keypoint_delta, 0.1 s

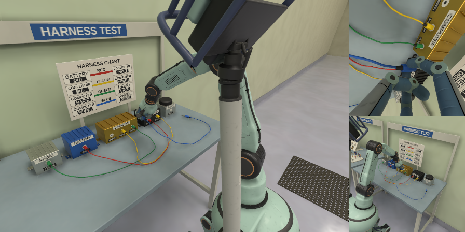R -156 489 902, -29 87 41, -51 -50 70, 20, tips 0 28 101, 15 0 142, -9 4 142. Base. Camera 638, 1 46 89, 100 -2 0

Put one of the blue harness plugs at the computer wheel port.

R463524476487493508501507486t500500501i480501491m521494486 B500500500
